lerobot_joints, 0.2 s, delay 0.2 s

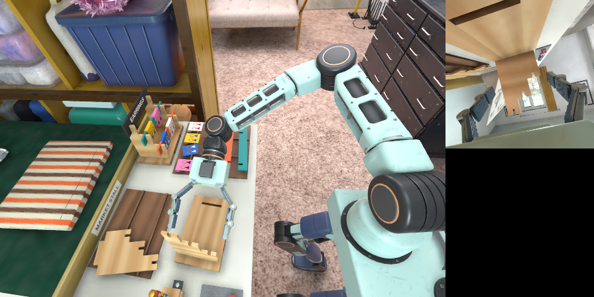R joints 82 79 72 112 -4 53 -102, 451 32 98, 12 94 -32, -99 13 0, 126. Torso joints 273. Base. Camera 334 208 642, 11 -63 -77, -99 -9 -7
{"j1.pos": 82.5, "j2.pos": 78.5, "j3.pos": 72.0, "j4.pos": 111.7, "j5.pos": -3.6, "j6.pos": 52.7, "j7.pos": -102.2, "grip.pos": 91, "t1.pos": 272.6, "forward.pos": 0.0, "left.pos": 0.0, "turn_left.pos": 0.0}

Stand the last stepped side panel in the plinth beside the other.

{"j1.pos": 83.5, "j2.pos": 75.1, "j3.pos": 71.8, "j4.pos": 111.6, "j5.pos": -2.9, "j6.pos": 52.6, "j7.pos": -99.3, "grip.pos": 89, "t1.pos": 272.7, "forward.pos": 0.0, "left.pos": -0.1, "turn_left.pos": 0.0}
